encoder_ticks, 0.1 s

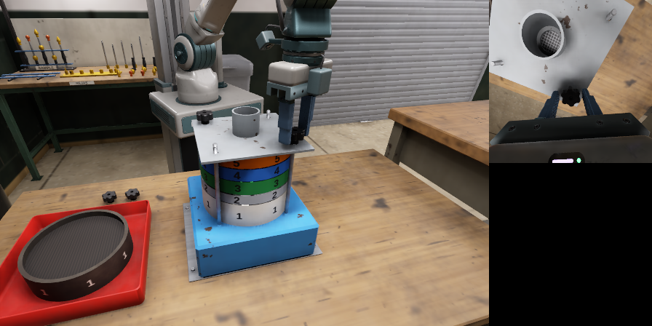R joints -16 40 -36 84 24 64 146, 630 -71 276, 0 -1 -100, -18 98 -1, 45. Torso joints 546. Base. Camera 943 -386 461, -72 48 -50, 55 83 1
1867,2501,1641,2999,2320,2781,3705,45,546,0,0,2048

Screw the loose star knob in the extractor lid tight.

1870,2499,1647,2999,2315,2780,3685,45,546,0,0,2048
